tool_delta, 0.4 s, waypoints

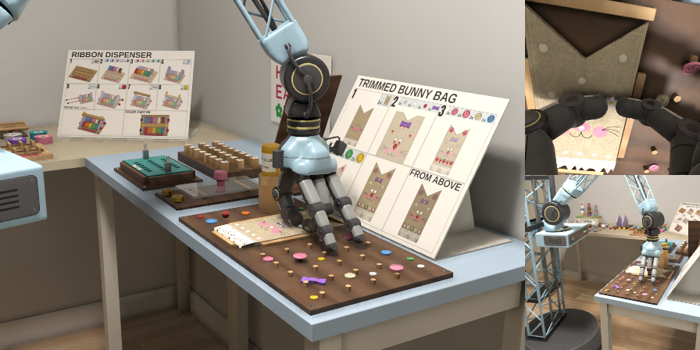R 74 414 1196, 0 100 -1, 57 -1 -82, 8, tips 0 -18 158, 30 120 162, 0 14 160, -30 116 164. Base. Camera 426, 0 26 97, 100 0 0

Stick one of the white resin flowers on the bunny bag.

R500500497500500500505t500497500i500500500m500503500r500500499 B500500500
